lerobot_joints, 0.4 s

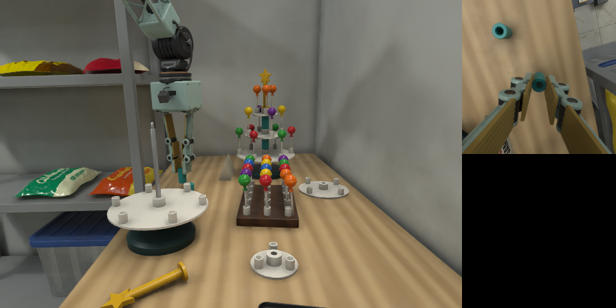R joints 22 69 61 0 49 2, 967 -386 72, 1 0 -100, 41 91 0, 22. Torso joints 221. Base. Camera 125 -542 296, 97 1 -23, 0 -100 -3
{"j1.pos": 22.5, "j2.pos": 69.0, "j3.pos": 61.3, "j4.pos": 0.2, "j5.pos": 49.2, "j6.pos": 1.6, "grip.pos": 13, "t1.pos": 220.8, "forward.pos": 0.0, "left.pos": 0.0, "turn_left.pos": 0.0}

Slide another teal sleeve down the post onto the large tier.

{"j1.pos": 23.8, "j2.pos": 60.9, "j3.pos": 72.6, "j4.pos": 0.3, "j5.pos": 46.2, "j6.pos": 0.3, "grip.pos": 9, "t1.pos": 220.9, "forward.pos": -0.1, "left.pos": 0.0, "turn_left.pos": 0.0}
